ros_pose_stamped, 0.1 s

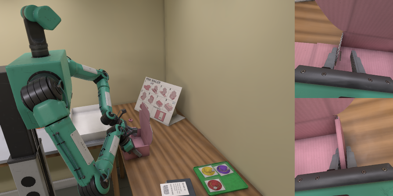R 456 -28 24, 59 -2 -81, 0 -100 2, 13. L 474 173 50, 76 -6 -65, -7 -100 1, 34. Base. Camera 252 -1091 807, 23 90 -37, 96 -27 -5
right_pose: {position: {x: 0.4555, y: -0.0285, z: 0.0244}, orientation: {x: 0.951, y: 0.001, z: 0.308, w: 0.009}}
right_gripper: {position: 0.0133}
left_pose: {position: {x: 0.4740, y: 0.1733, z: 0.0495}, orientation: {x: 0.907, y: -0.028, z: 0.420, w: 0.018}}
left_gripper: {position: 0.0343}
base: {forward: 0.0000, left: 0.0000, turn_left: 0.000}

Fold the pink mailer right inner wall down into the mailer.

right_pose: {position: {x: 0.4584, y: -0.0285, z: 0.0126}, orientation: {x: 0.946, y: -0.003, z: 0.323, w: 0.019}}
left_pose: {position: {x: 0.4666, y: 0.1603, z: 0.0515}, orientation: {x: 0.943, y: -0.070, z: 0.323, w: 0.031}}
left_gripper: {position: 0.0342}
base: {forward: 0.0000, left: 0.0001, turn_left: 0.000}
